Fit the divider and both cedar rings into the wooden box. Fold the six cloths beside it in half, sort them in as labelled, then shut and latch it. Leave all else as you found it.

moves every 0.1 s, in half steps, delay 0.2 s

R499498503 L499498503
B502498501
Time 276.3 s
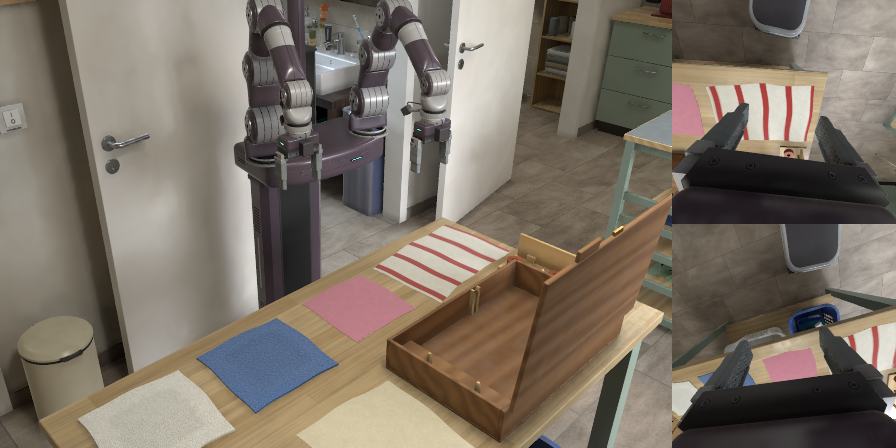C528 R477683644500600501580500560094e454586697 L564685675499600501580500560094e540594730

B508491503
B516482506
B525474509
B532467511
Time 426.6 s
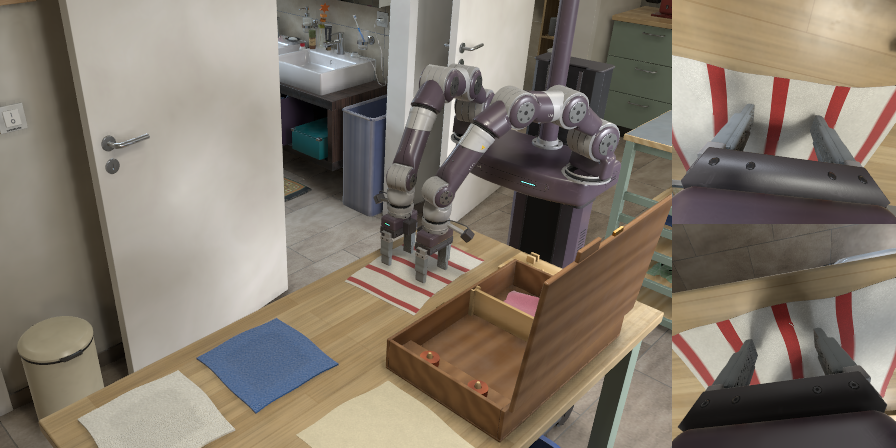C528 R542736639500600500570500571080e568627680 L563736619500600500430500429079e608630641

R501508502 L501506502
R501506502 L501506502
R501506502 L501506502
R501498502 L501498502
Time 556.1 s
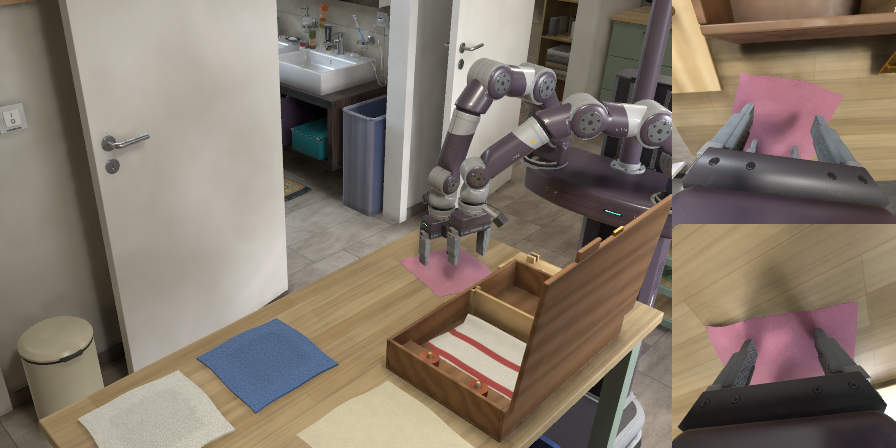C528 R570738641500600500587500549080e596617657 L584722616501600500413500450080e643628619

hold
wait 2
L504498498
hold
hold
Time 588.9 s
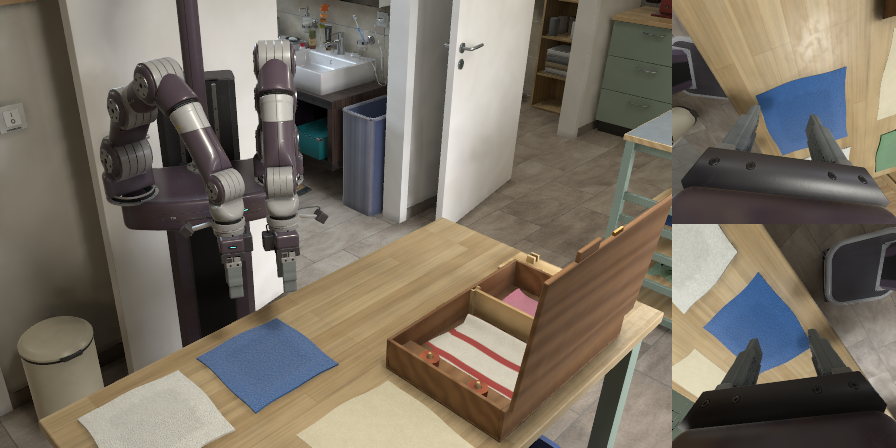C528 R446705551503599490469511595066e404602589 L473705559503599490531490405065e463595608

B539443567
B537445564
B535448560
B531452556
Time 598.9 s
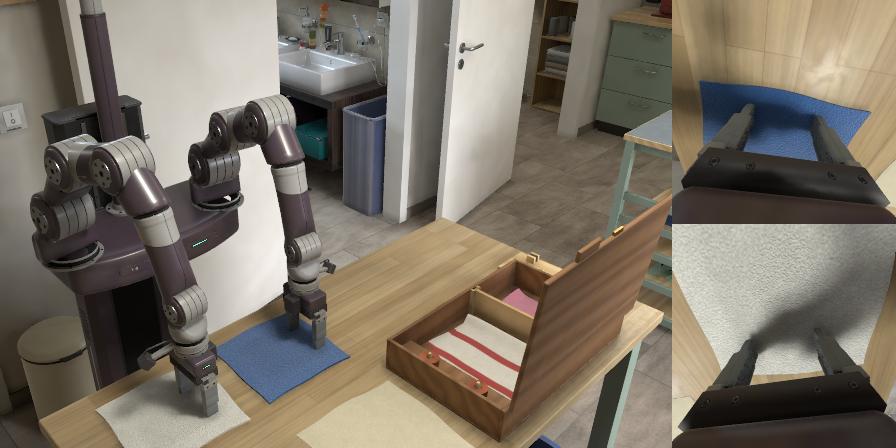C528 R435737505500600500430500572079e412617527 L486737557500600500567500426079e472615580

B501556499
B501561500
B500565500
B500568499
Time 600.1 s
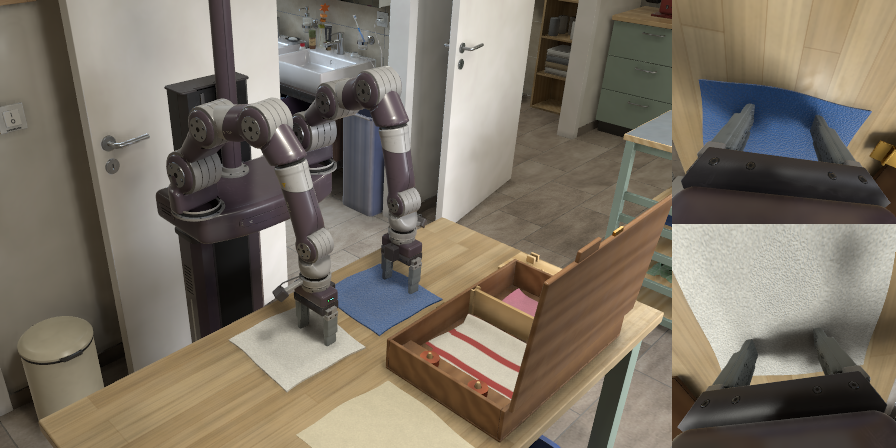C528 R495737563500600500431500572079e473617585 L546737614500600500567500426079e533615638

B500567499
B500563500
B500559500
B500555500
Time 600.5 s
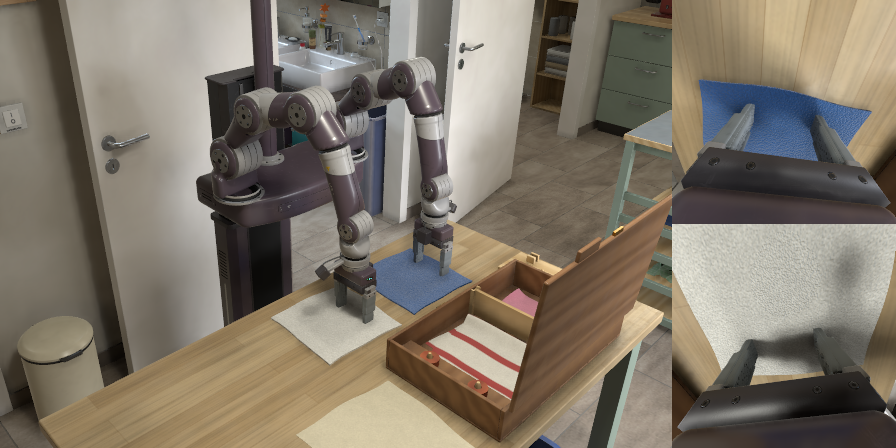C528 R516737583500600500431500572079e494617605 L567737634500600500567500426079e554615657

B500550499
B500544499
B500538500
B500531500
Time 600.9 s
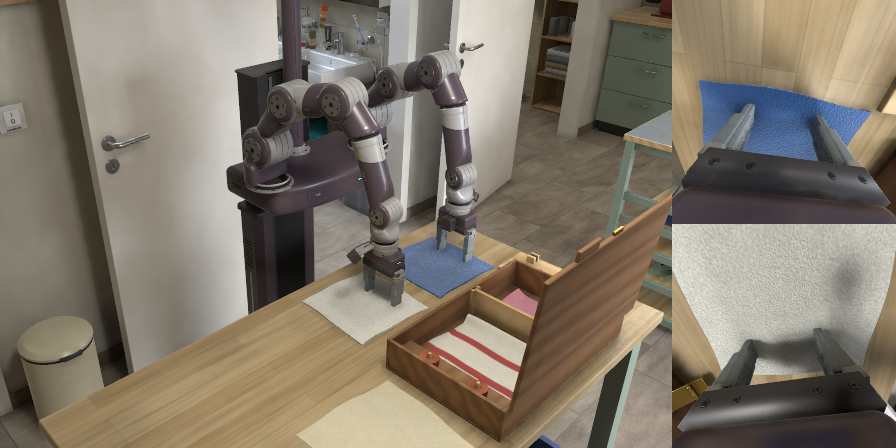C528 R532737598500600500431500573079e509617619 L584737649500600500567500425079e569615672

B500524500
B500518500
B500511500
hold
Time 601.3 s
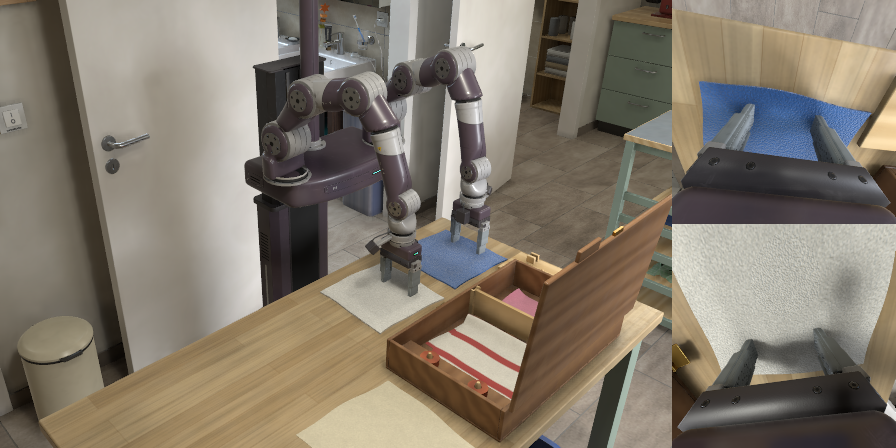C528 R541737607500600500431500573079e517617627 L593737658500600500567500426079e577615679

hold
hold
hold
hold
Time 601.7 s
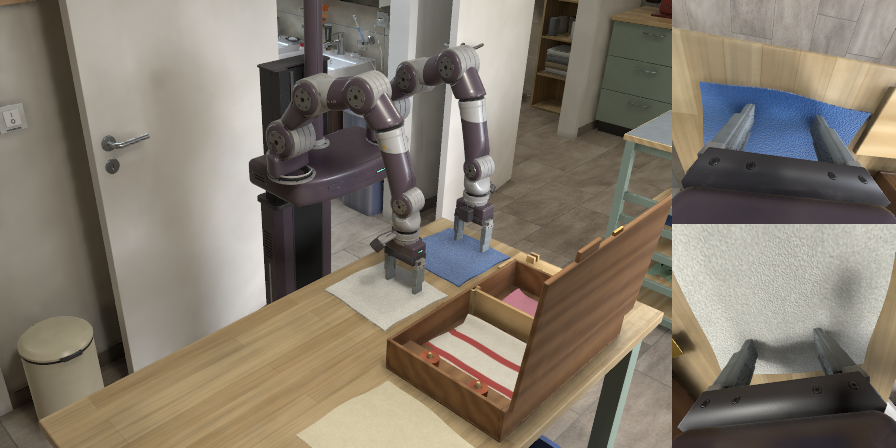C528 R543737608500600500431500573079e518617628 L594737659500600500567500425079e578615680

R498486501 L498486501
R499474503 L498474501
R504466504 L496466497
R510462511 L494460492
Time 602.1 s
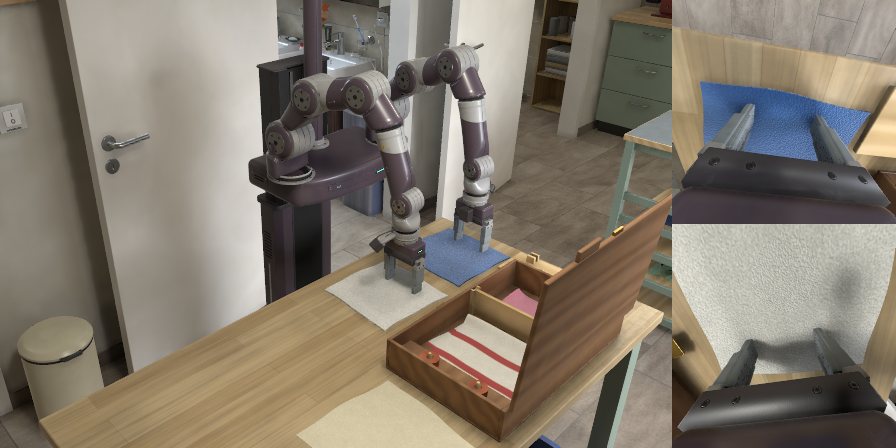C528 R543736608500600500431500573080e517615629 L594735659500600500567500425079e577613681

R523454520499500498500 L492454484499498498500
R538448526496500497497 L487450475496498497497
R548442532496500496500 L484444468496498496500
R552438536496498496500 L480442465496498496500
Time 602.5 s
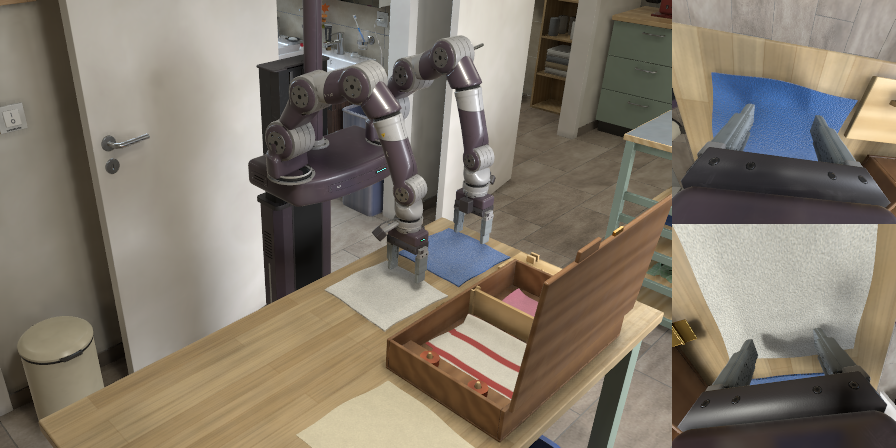C528 R546727611501600499431501573080e516609634 L593726656501600499567499426079e572606683

R553438538496498496500 L481440463496498497500
R555438537497500495500 L481440463495498498500
R555438537497500495500 L481440463494498496500
R549442535 L482444464496498496500
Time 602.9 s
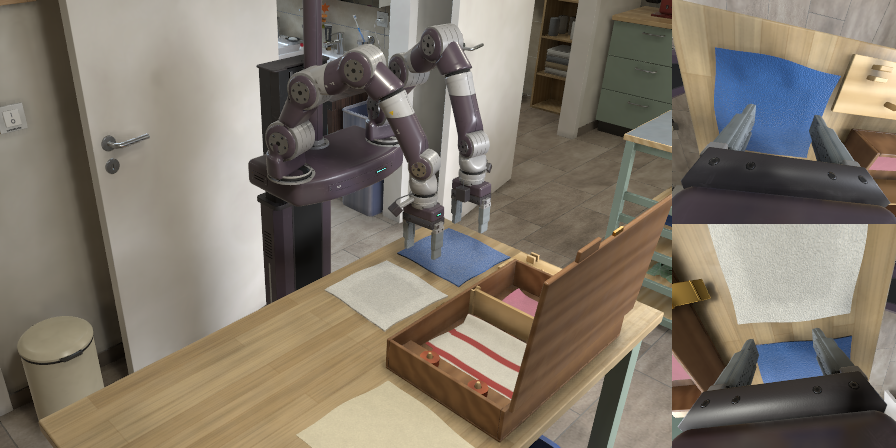C528 R557715618504600495431506572077e515603643 L589714649504600496568495427076e565600686

R531462522498500496500 L487464480
R511486508499500498500 L494486492
R501498502 L497498499
hold
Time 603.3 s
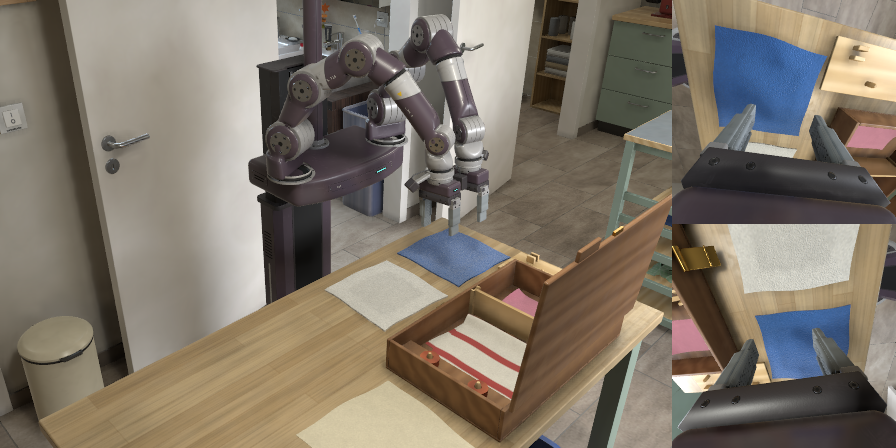C528 R566705623506600493431509572077e515600647 L586705643507600494569491428076e561597688

hold
hold
hold
L499500503
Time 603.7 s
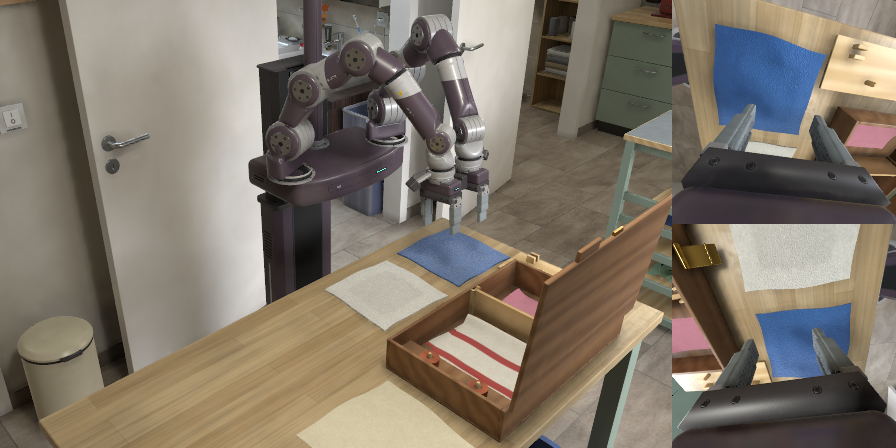C528 R566705623506600494431509572077e515600647 L586705643506600494569491428076e561597688

hold
hold
L499498503
hold
B499502496
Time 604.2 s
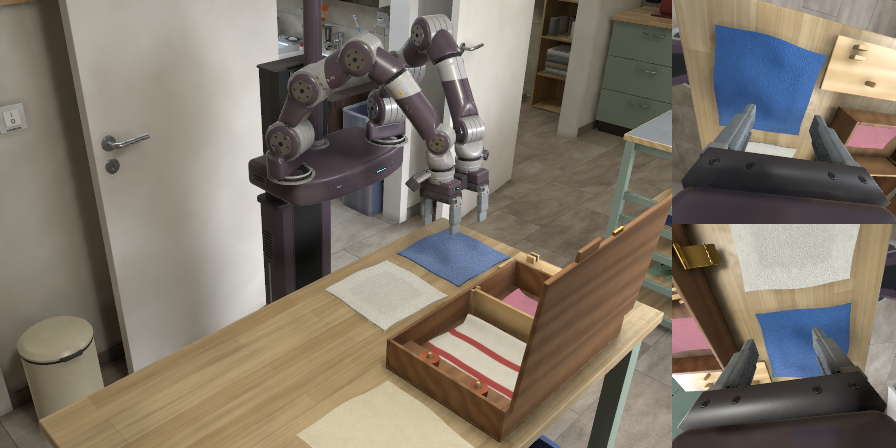C528 R566705623506600494431509572077e515600647 L587705643506600494569491428076e561597688

B494508486
B488516470
B482525454
B478532441
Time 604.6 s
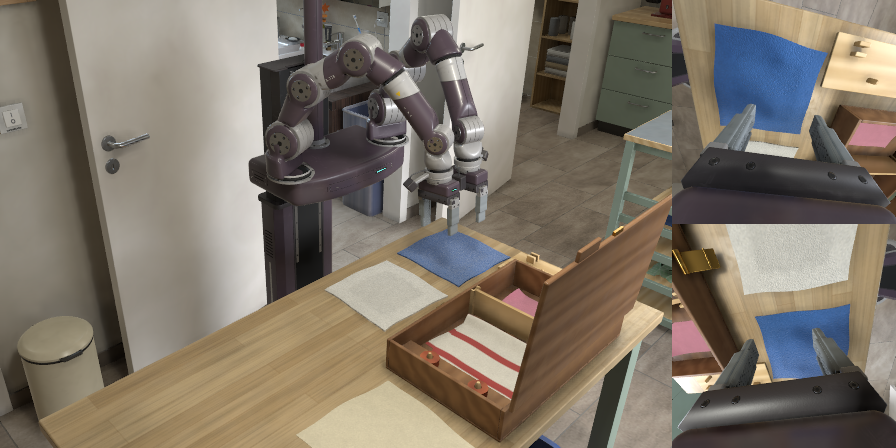C528 R562705624506600494435509576077e513600650 L583706642506600494564492424076e561596689

B475537433
B474539429
B474539428
B476537432
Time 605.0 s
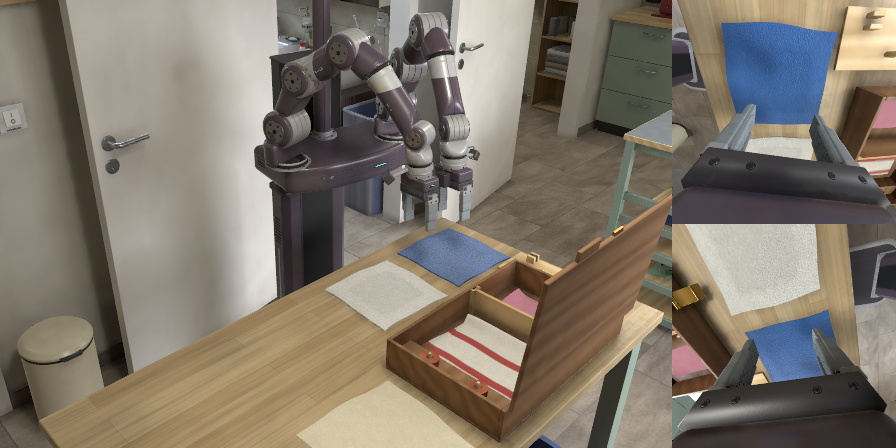C528 R550705630505600492449509586077e506600665 L574705645505600493551491414076e560596694

B478533440
B482526452
B487518465
B493510481
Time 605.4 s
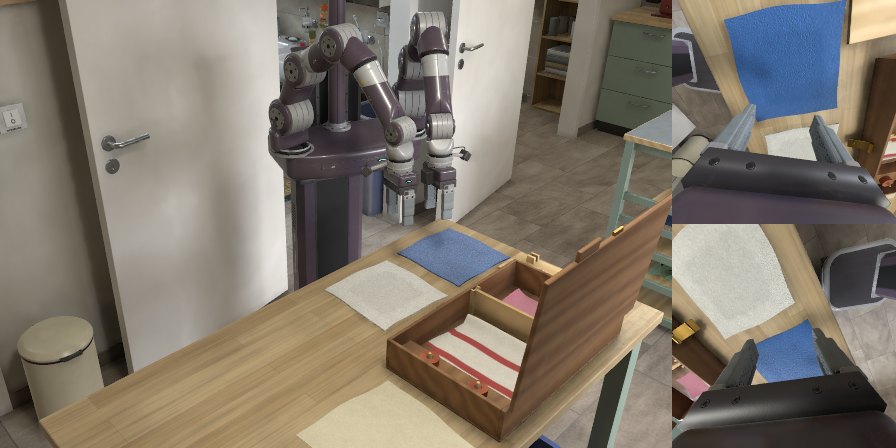C528 R540705638503600492465509593077e502600680 L566705648503600492535491407076e560597699

B497504491
B496504489
B492509477
B488514464
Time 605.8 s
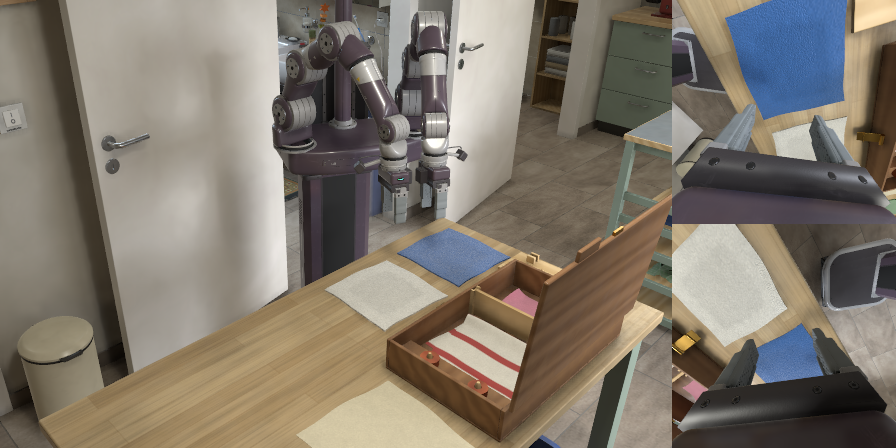C528 R537705639503600492470509595077e501600683 L563706648503600492530491405076e560597700

B484519453
B480523444
B478526435
B477528428
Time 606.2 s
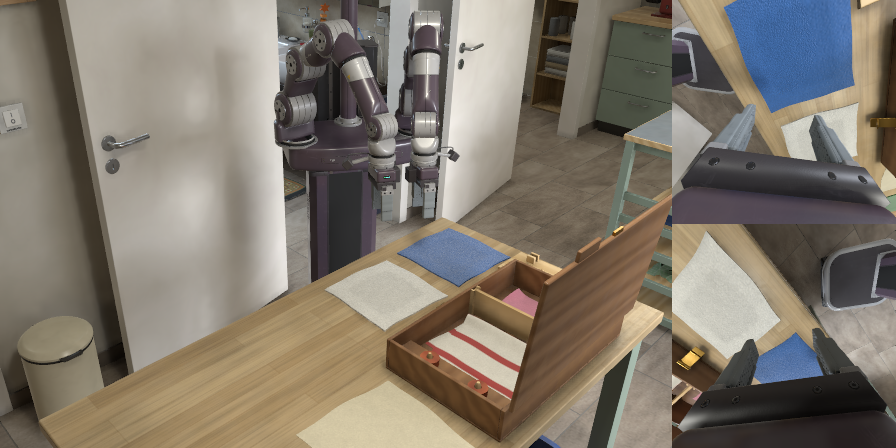C528 R527705645502600491482509598077e498600693 L555705650502600491518491402076e559596702

B476530423
B475532421
B474532421
L502498504 B474532422
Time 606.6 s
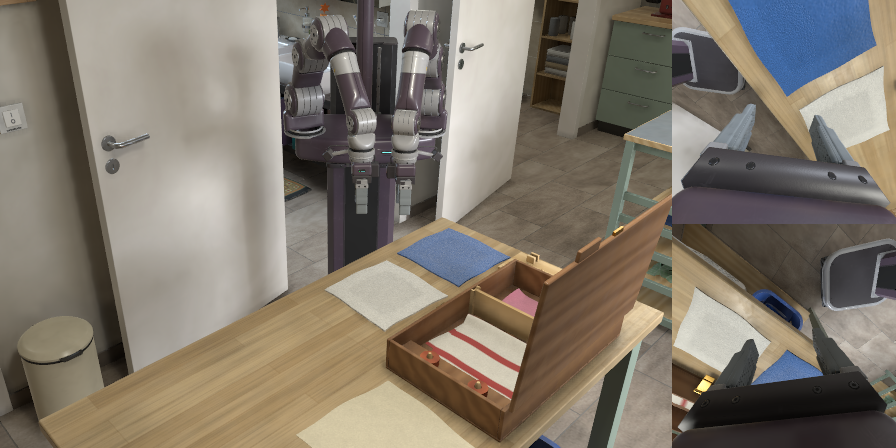C528 R512705658500600491507509599077e496600710 L540705656500600491493491401076e557597705

B475530424
B477528429
B480525437
B482522446
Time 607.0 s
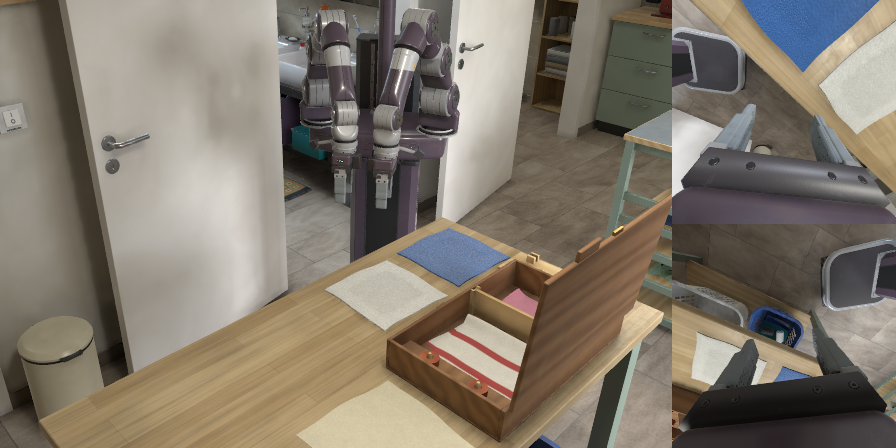C528 R502705673498600491528509596077e497600727 L529705665498600491471491405076e555597709

B485518455
B489513466
B493508478
B496504489
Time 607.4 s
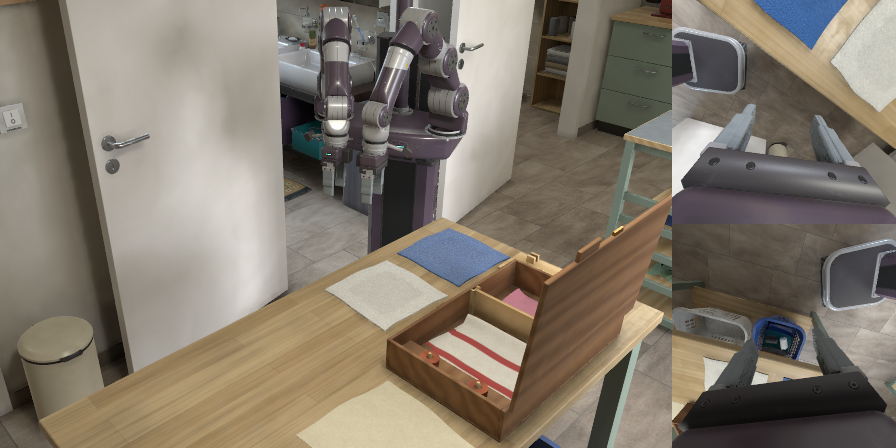C528 R498705681496600492539509592077e500600738 L524705671497600492461491408076e555597711

B495506490
B490513478
B482523461
B475533446
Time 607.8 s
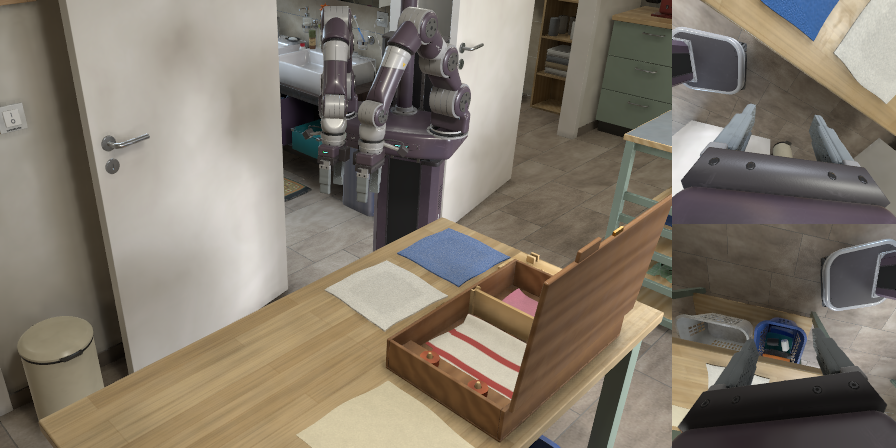C528 R496706686497600492545508589077e502600741 L522706673497600492455492411076e556597712

B471539436
B469542431
B470542432
B472538437
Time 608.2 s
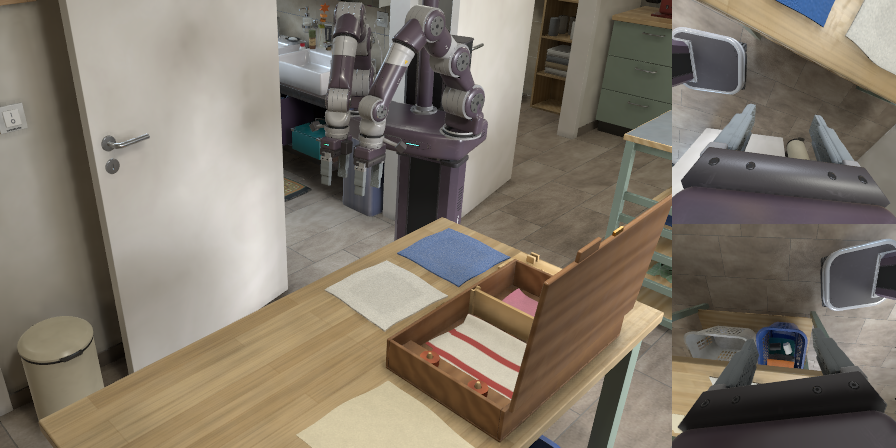C528 R500705700495600493558509581077e514600754 L523705683495600493442491419076e563596716

B477531448
B483522463
L497498504500498500500 B491512480
B498506494
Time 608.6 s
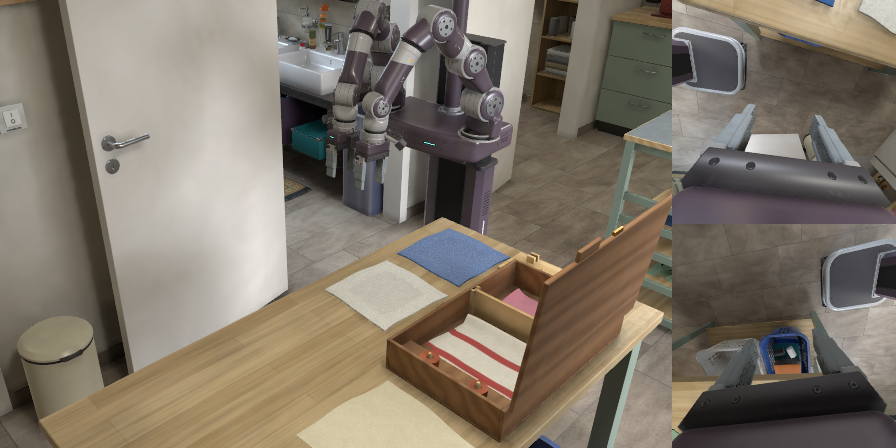C528 R505705711494600494570509571077e527600763 L525705691494600494430491429076e569597718

B501510500
B502521501
B502532500
L512498494 B503542500
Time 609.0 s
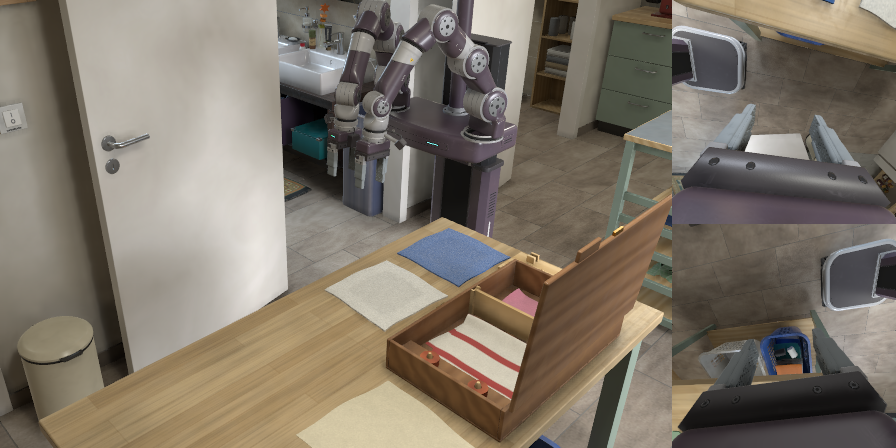C528 R506705710494600493571509570077e530600760 L526705690495600493430491430076e572597715

B503551500
B504559500
B504564500
B505567500
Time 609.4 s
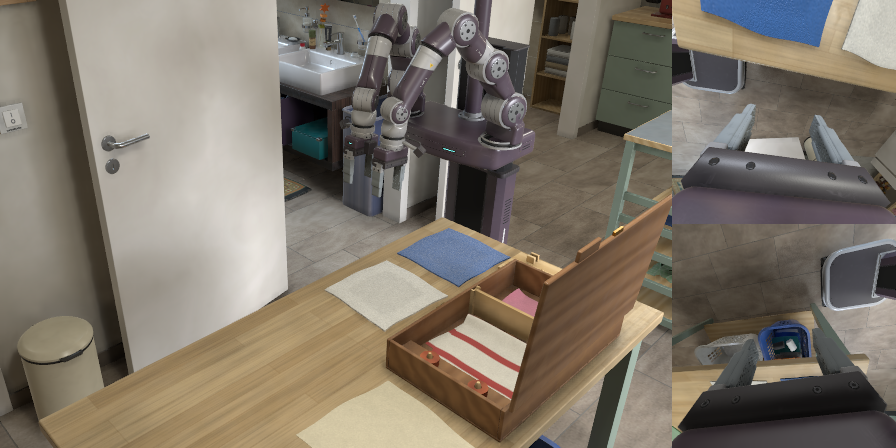C528 R521705693494600494571509570077e544600744 L541705673494600494430491430076e585597699

B505569500
B504569500
B504567500
B504563500
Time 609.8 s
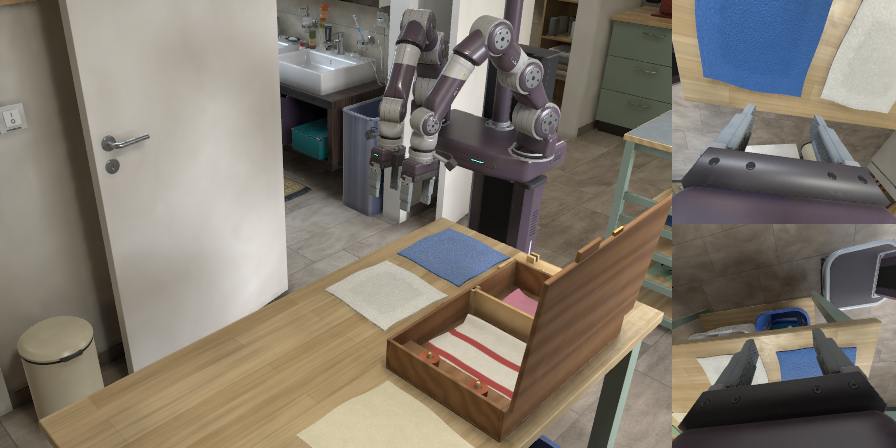C528 R539705671494600494571509570077e562600722 L559705651494600494430491430076e604597677

B504558500
B503551500
B503543500
B502533500
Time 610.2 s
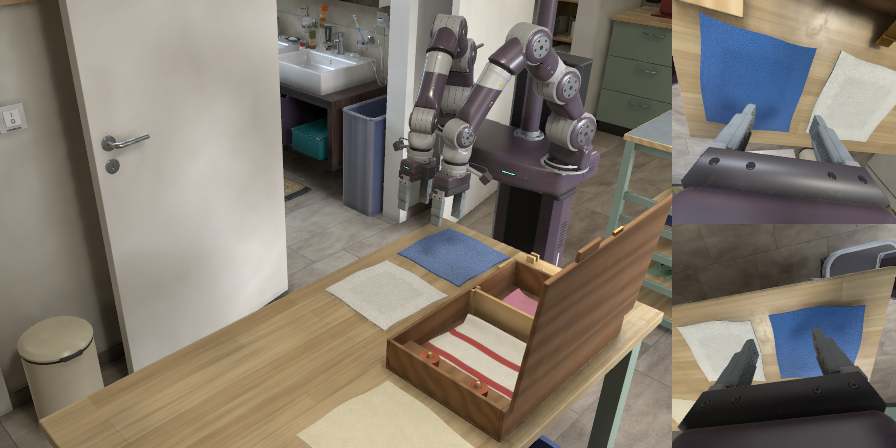C528 R556705651494600494571509570077e579600703 L576705631494600494430491430076e620597658

B501523500
B501512500
B501507500
B501511500
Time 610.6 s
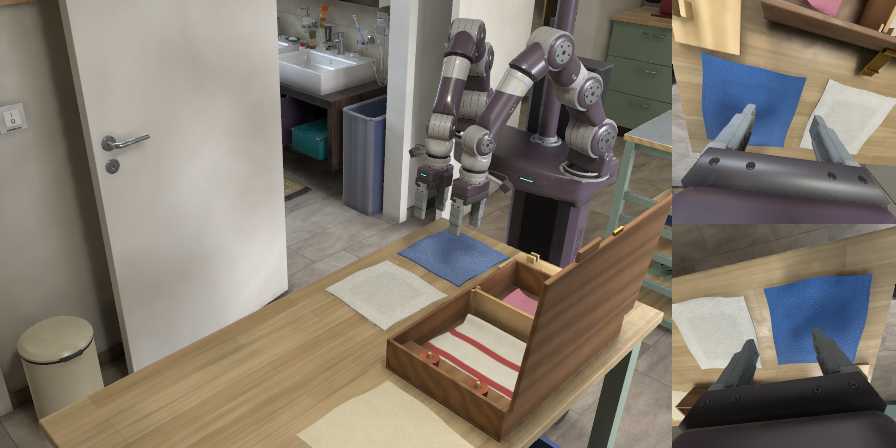C528 R563705643494600494571509570077e586600695 L583705623494600494430491430076e627597650

B500522500
B501535500
B502546501
B502555501
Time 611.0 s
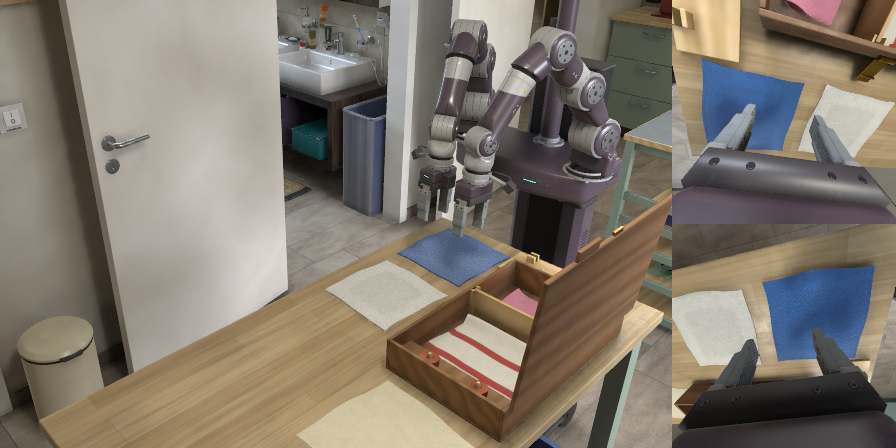C528 R567705639494600493571509570077e591600689 L587705619494600493430491430076e633597644

B502561500
B502565500
B503567500
B503567500
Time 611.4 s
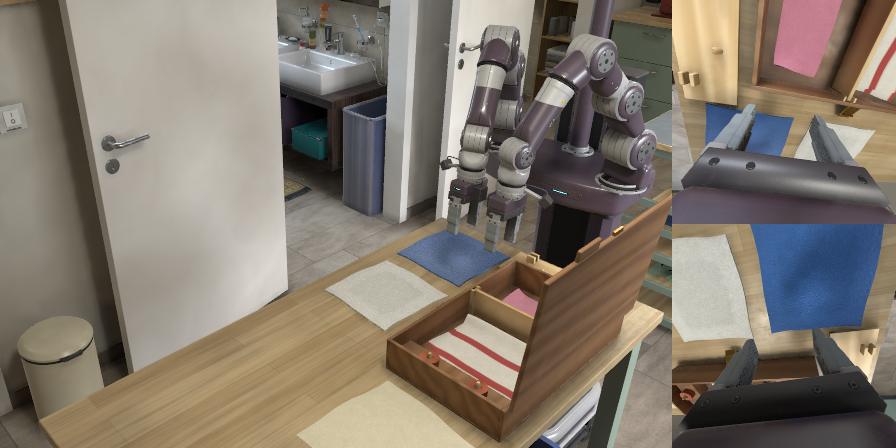C528 R585705619494600494571509570077e608600670 L605705599494600494430491429076e650597625

B503566500
B502562501
B502555501
B501546500
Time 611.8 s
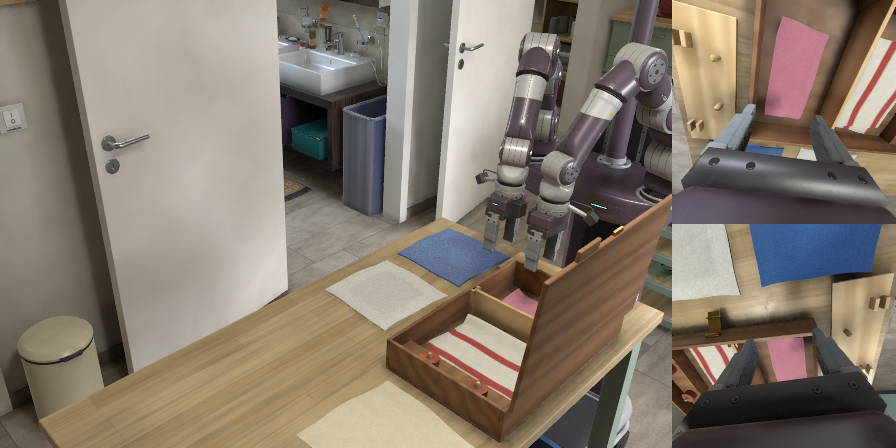C528 R604705598494600494571509570077e627600650 L624705578494600494430491429076e668597604

B501537500
B501526500
B501514500
hold
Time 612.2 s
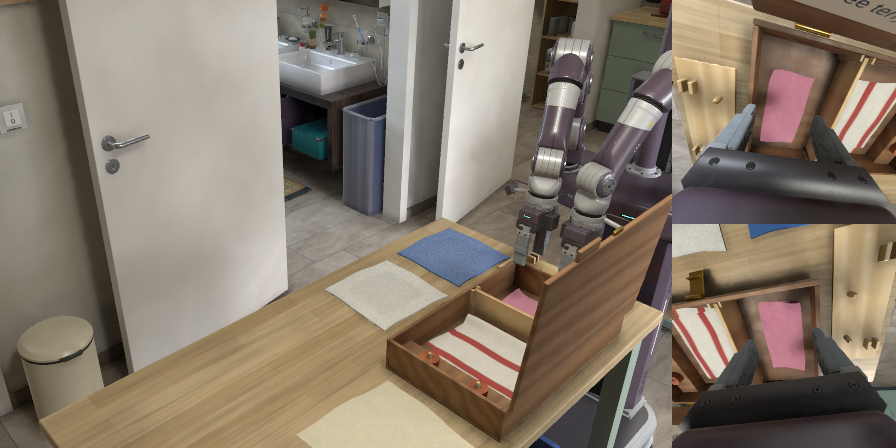C528 R615705586494600494571509570077e638600638 L635705566494600494430491429076e679597592

hold
hold
hold
hold
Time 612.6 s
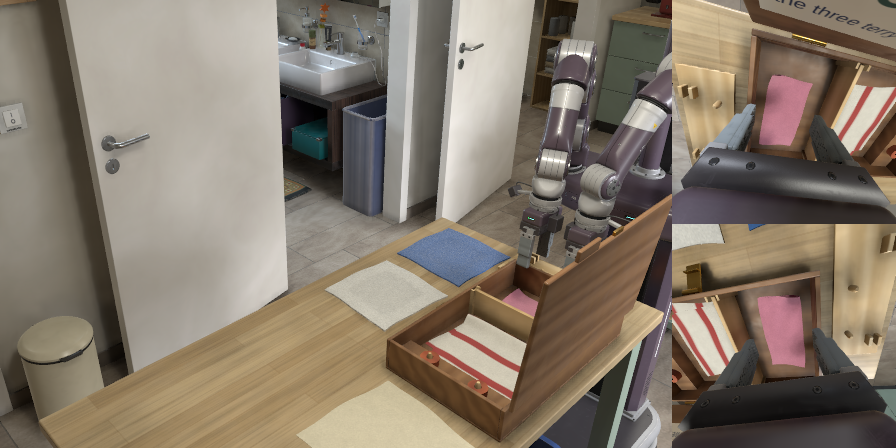C528 R615705586494600494571509570077e638600637 L635705566494600494430491429076e680597592

hold
hold
hold
R496526502502500499497 L496524500502502499497
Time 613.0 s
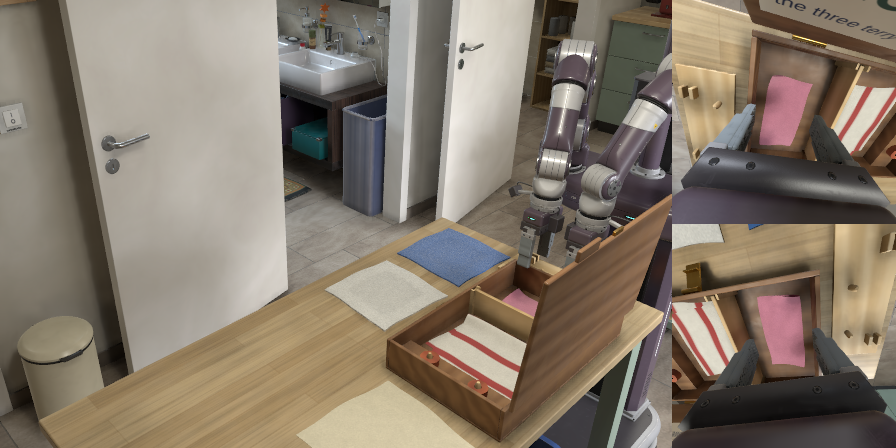C528 R615705585494600494571509570077e639600637 L635705565494600494430491429076e680597591

R493552499503502496495 L490552498503502496500
R489566496504502496500 L487566496504502496500
R488564495504502496500 L485564497503502496497
R490564498503502496500 L488564499503502496500
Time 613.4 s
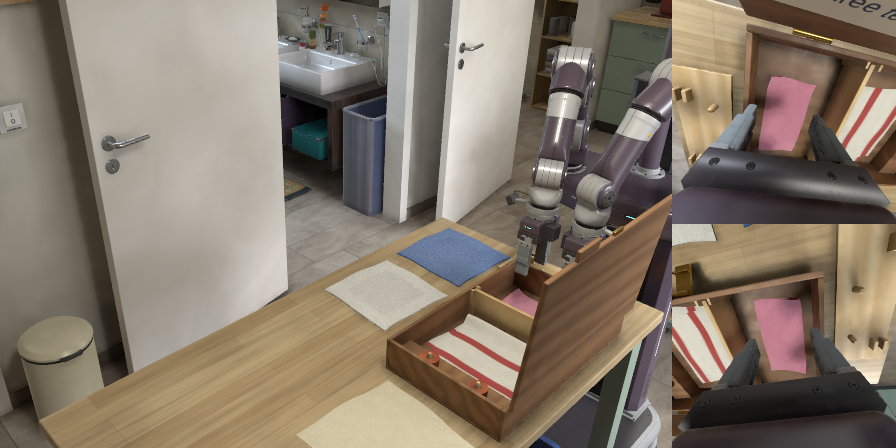C528 R614714585496600496571506570072e635606632 L633714565496600496429495430073e674603588

R491562500503502496497 L490562498504502498500
R491562500503502496500 L488562499504504498500
R492558497503502496500 L490558498503504496500
R495538498 L493536499
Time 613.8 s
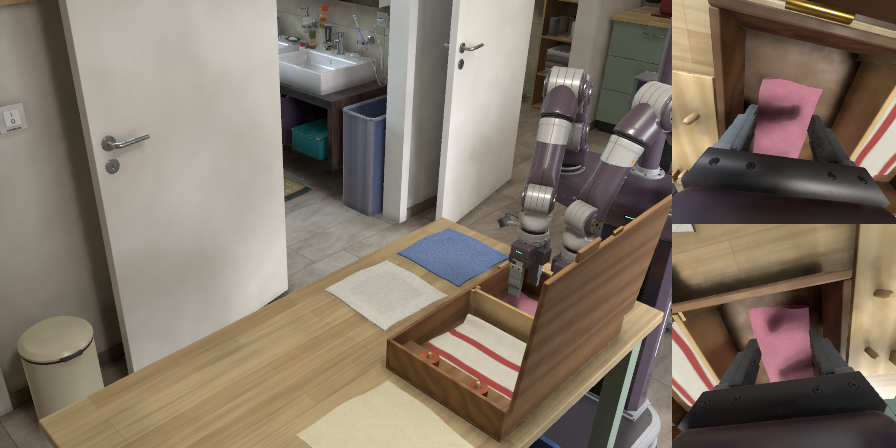C528 R612728584499600499573501569069e631616625 L631728564499600499427498431070e666613584

L498512501500500500497
L502498504501500502497
L504496503
hold
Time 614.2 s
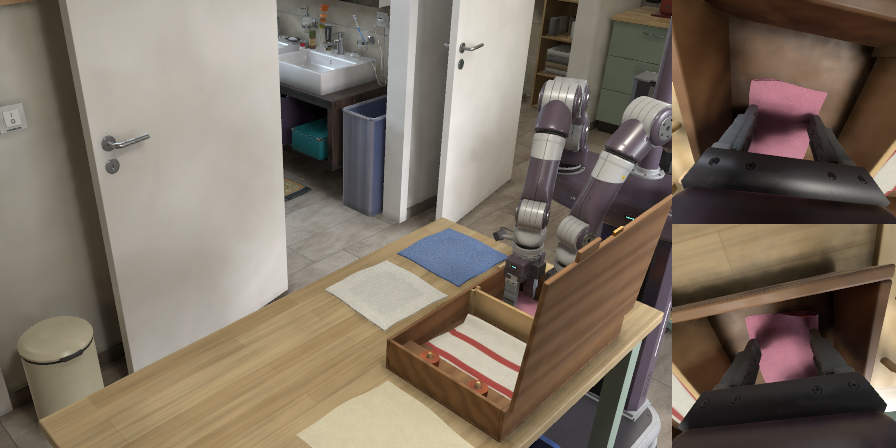C528 R611733584500600500573500568069e629620623 L630733564500600500427500432067e664618583

hold
hold
hold
hold
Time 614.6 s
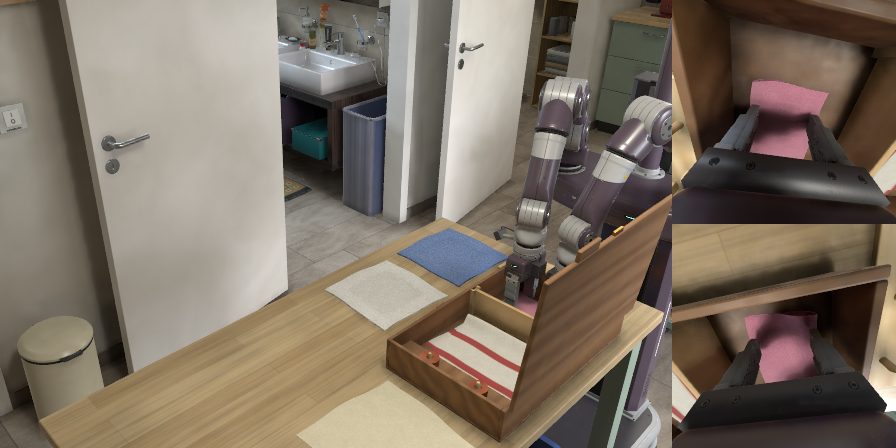C528 R611733584500600500573500568069e629620623 L630733564500600500427500432067e664618582

hold
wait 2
L498498501
hold
hold
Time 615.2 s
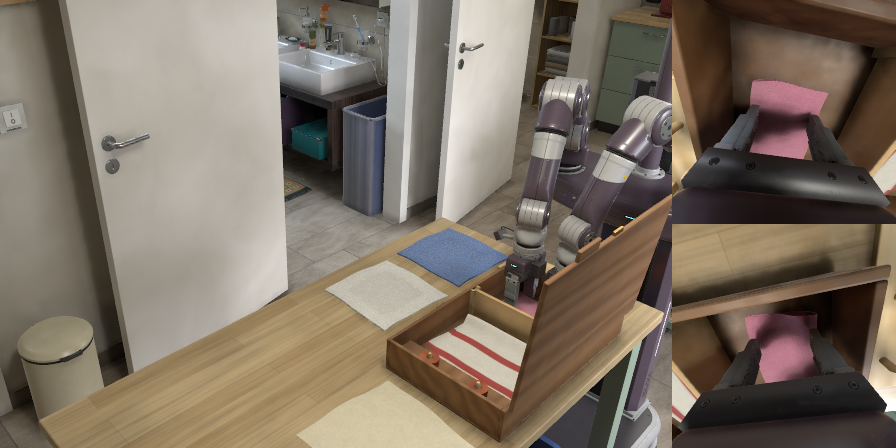C528 R611733584500600500573500568069e629620623 L630733564500600500427500432067e664618582

hold
R501500502
R501504502 L501502502
R501506502 L501506502
R503506501 L503508501
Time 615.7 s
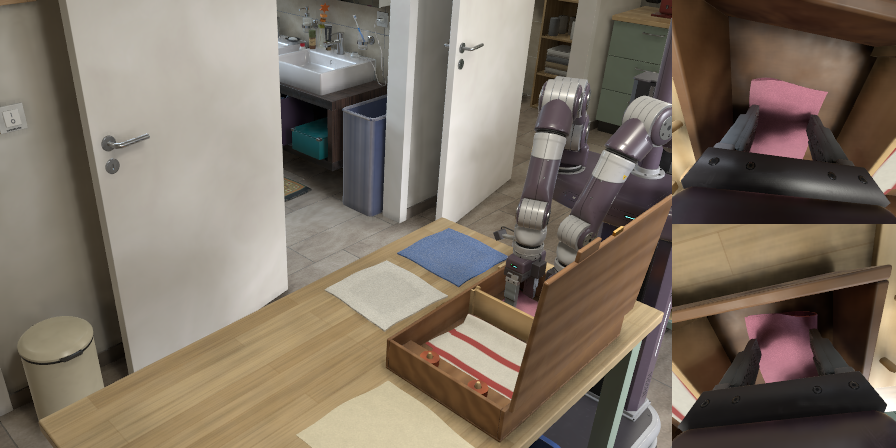C528 R611733584500600500573500568069e629620623 L629733564500600500427500432067e664618582

R503506501 L503506501
R501506502 L501506502
R501506502 L501506502
R501506502 L501506502
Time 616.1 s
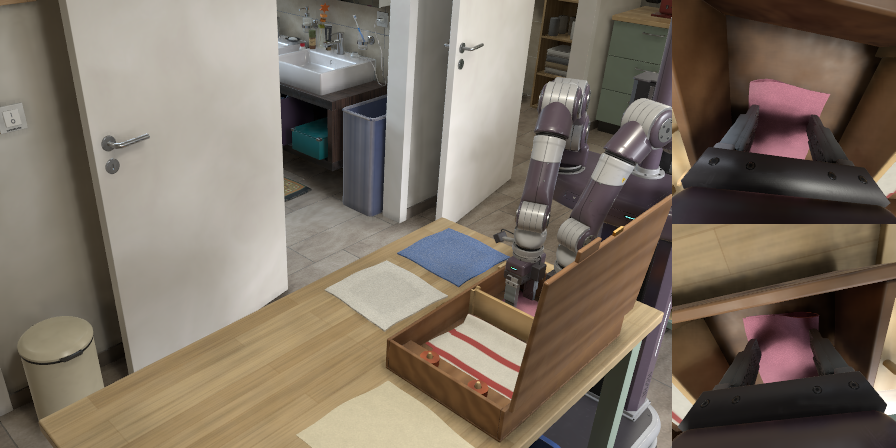C528 R611735584500600500573500568069e629622622 L630735564500600500427500432067e663619582

R501498502 L501498502
hold
hold
hold
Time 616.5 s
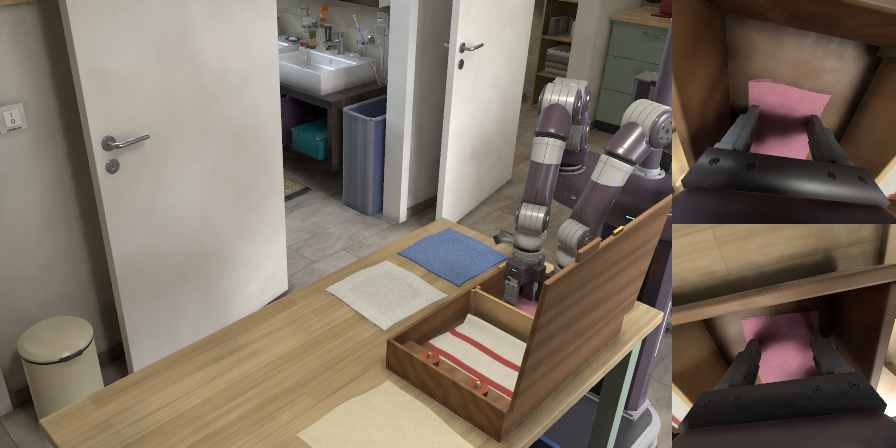C528 R611735584500600500573500568069e629622622 L629735564500600500427500432067e663619582

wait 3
R501500502 L501500502
R501502502 L501502502
R501504502
R501504502 L501504502
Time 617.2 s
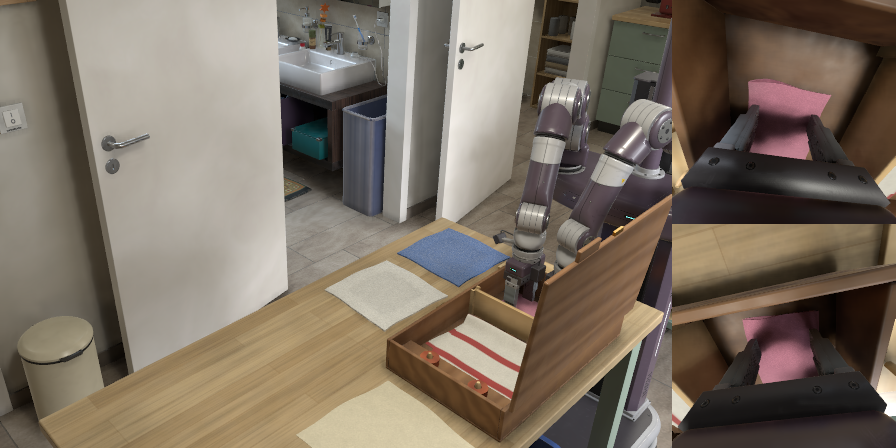C528 R611736584500600500573500568069e629622622 L629735564500600500427500432067e663619582

R501504502
hold
L501502502
R501504502500500500492 L501502502500500500493
L501504502
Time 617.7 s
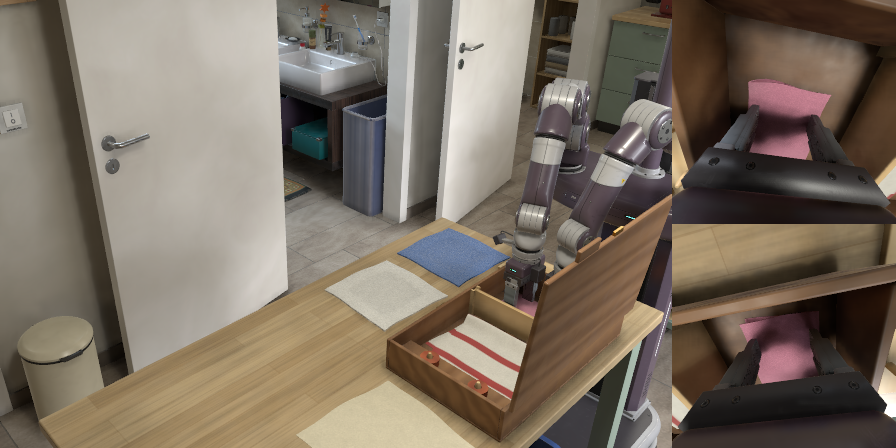C528 R611736584500600500573500568068e629622622 L629735564500600500427500432067e663620582

hold
hold
R501504502500500500492 L501504502500500500492
hold
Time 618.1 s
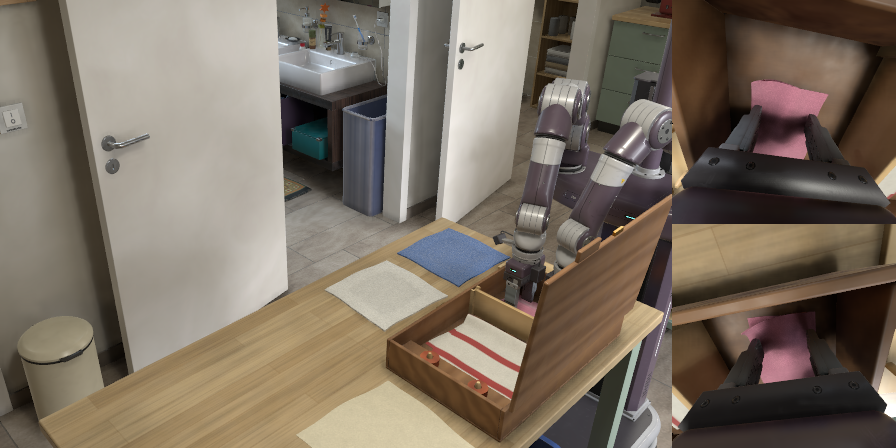C528 R611736584500600500573500568061e629622622 L629735564500600500427500432061e663620582

R501504502500500500492 L501502502500500500492
hold
R501504502500500500491 L503504501500500500491
hold
